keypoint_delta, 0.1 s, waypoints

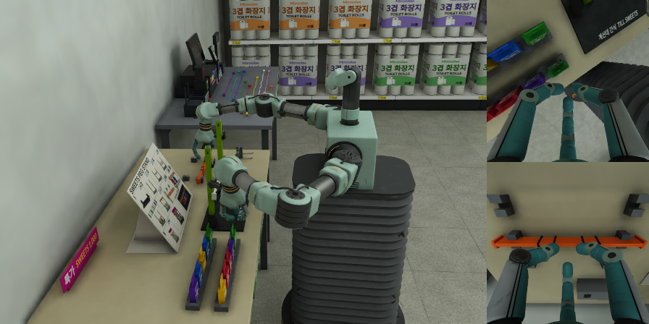R -223 977 2078, -10 99 2, -58 -5 -81, 32, tips 0 -24 147, 20 12 147, -21 12 146. L -55 890 1408, 6 94 35, 7 -35 93, 16, tips 0 16 147, 14 -8 147, -14 -8 147. Base. Camera 1052, -1 44 90, 100 3 0

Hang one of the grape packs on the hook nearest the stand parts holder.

R500501501503499503497499496t500500500i500500500m500500500 L450509402500503496500501496i500500500m500500500 B500500500
